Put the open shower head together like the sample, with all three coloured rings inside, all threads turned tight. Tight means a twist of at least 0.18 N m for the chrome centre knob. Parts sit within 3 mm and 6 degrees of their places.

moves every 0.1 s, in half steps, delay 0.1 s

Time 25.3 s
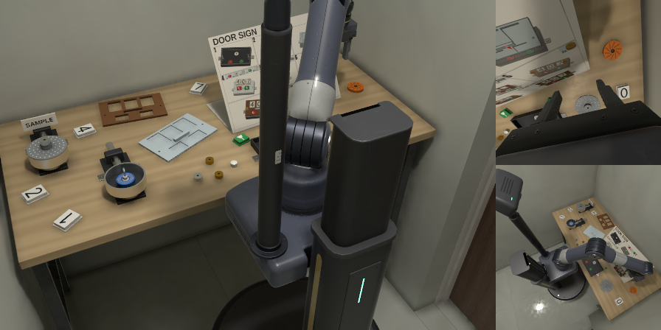C540 R574715633500600500593500537069e553627559

R572556554501514498500
R567564550501512498500
R557574541501512498500
R544582534503510500500
R526570521503506500500
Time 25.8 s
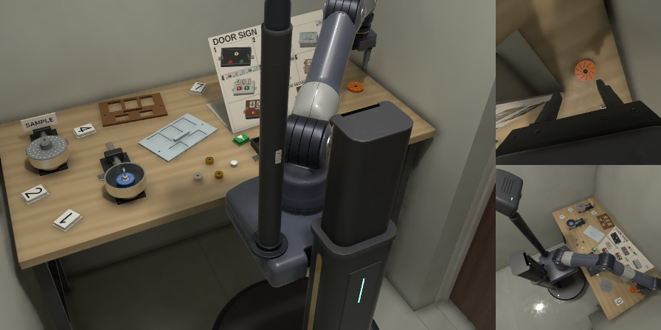C540 R592733647500600499597500525069e564650573

R513550509501504498500
R503526502
hold
hold
hold
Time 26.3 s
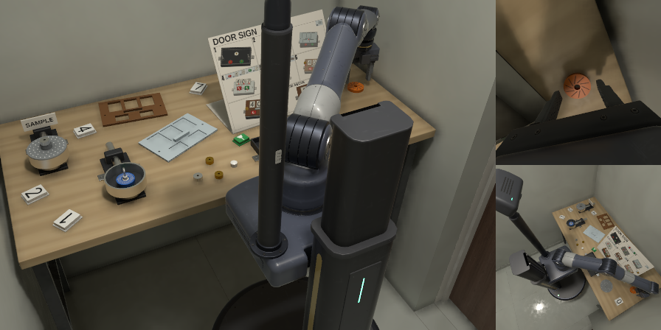C540 R595743649500600500598500522069e565656575

hold
hold
R498496496
hold
hold
hold
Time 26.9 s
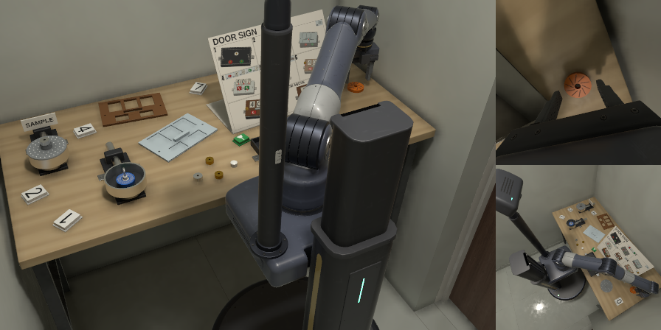C540 R595742649500600500597500522069e565655575

R498516496
R496534495
R496534495
R498524496
R500512497
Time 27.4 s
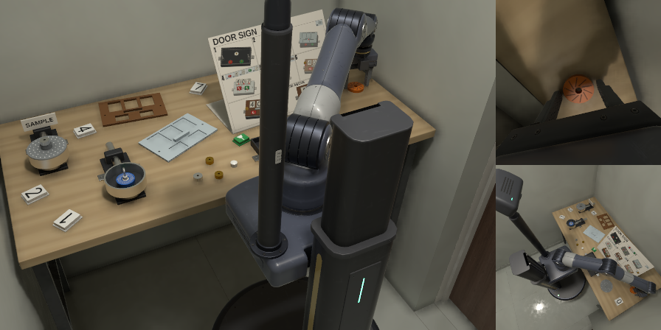C540 R594749648500600500598500522069e565657576

hold
hold
hold
R498498499500500500460
R498498499500500500460
R500498497500500500460
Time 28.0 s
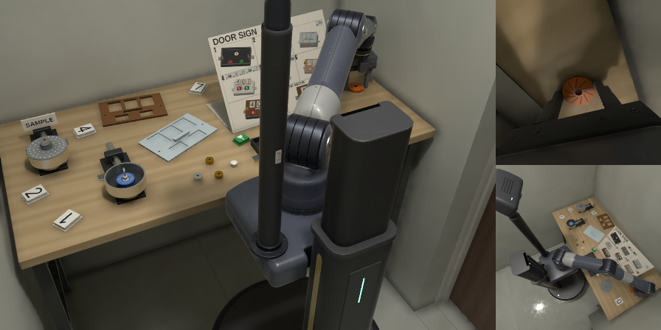C540 R594750648500600500598500522057e565658576

R501496498500500500460
R501498498500500500490
R498498499500500500490
R498498499502500501490
hold
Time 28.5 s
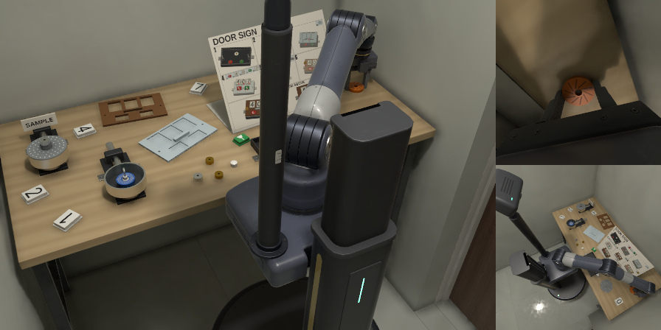C540 R594750648500600500597500522056e565658576

R500498497500500500500
hold
hold
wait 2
R498466496500498500500
R493434490500496500500
